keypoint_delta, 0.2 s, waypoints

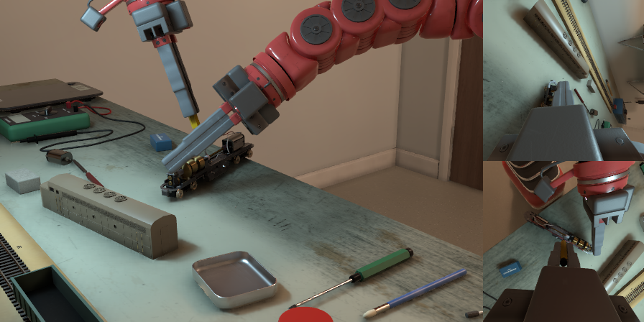R -76 193 801, 31 94 -15, -12 -12 -99, 10. L -90 240 711, -77 57 -28, -61 -78 11, 0. Camera 1140, -1 32 95, 100 3 0

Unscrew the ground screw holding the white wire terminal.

R501502500498500492501502510 L500501500500501500500501500
